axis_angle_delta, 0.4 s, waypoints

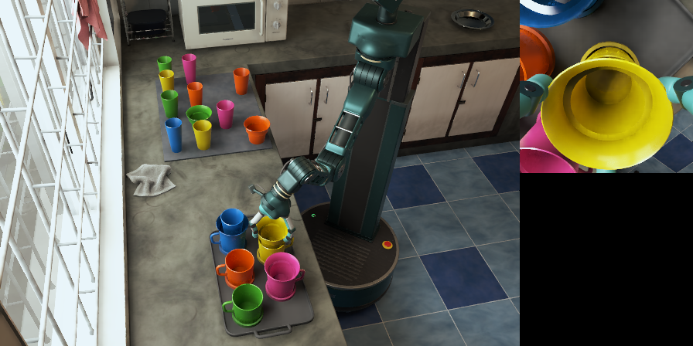R 623 -86 138, 4 -3 -100, -76 65 -5, 91, tips 0 -57 152, 45 26 152, -45 26 152. Base. Camera 1561 351 1375, -64 -33 -69, -47 88 1

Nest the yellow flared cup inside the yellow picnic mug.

position: 0.0 0.0 -2.2; rotation: -0.21 -0.97 0.07 0.1; gripper: 7.6; thumb: 0.0 0.9 -0.1; index: -1.4 -0.8 -0.2; middle: 1.4 -0.7 -0.2
base: 0.0 0.0 0.0
